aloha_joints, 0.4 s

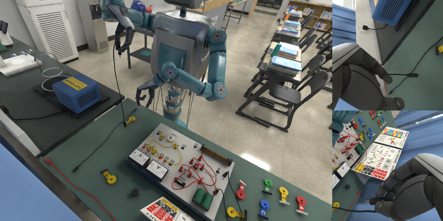R joints 110 13 -68 68 92 -75 -36, 564 6 528, 45 -4 -89, 8 100 -1, 5, tips 15 36 124, 24 54 125, 7 57 125. L joints 51 27 -46 110 44 -75 -23, 517 76 239, 43 14 -89, -31 95 0, 17, tips 15 -24 124, 15 -69 126, 7 -43 74. Torso joints 379. Base. Camera 1007 478 793, -64 -35 -68, -54 84 8
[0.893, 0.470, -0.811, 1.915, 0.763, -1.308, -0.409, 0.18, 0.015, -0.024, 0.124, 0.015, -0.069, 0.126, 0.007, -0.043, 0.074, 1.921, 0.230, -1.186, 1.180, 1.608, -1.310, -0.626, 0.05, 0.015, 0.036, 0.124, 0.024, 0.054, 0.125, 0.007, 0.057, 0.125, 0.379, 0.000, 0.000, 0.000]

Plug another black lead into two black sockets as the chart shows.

[0.893, 0.469, -0.812, 1.916, 0.761, -1.310, -0.407, 0.18, 0.015, -0.024, 0.124, 0.015, -0.069, 0.126, 0.006, -0.043, 0.074, 1.954, 0.206, -1.170, 1.123, 1.620, -1.341, -0.647, 0.00, 0.015, 0.046, 0.121, 0.023, 0.050, 0.123, 0.006, 0.052, 0.123, 0.379, 0.000, 0.000, 0.000]
